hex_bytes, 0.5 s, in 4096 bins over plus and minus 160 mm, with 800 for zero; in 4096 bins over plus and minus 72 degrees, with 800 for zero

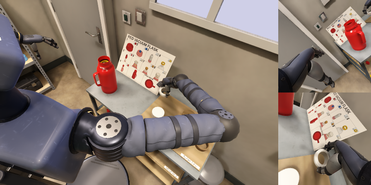R 189 694 584, 0 100 0, -18 0 98, 65, tips 16 7 125, 24 87 125, 6 88 125, -10 42 56, -22 42 51. L -532 526 730, 19 97 17, -72 26 -65, 96, tips 15 12 123, 21 -106 124, 4 -106 125, -13 -107 122, -28 -104 102. Camera 817, 2 78 63, 100 -3 0

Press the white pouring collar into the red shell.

C3DA3F4A380080080078B800800800800800800800800800800800800800800800800800800800800800000800800800800800800800800800800800800800800800
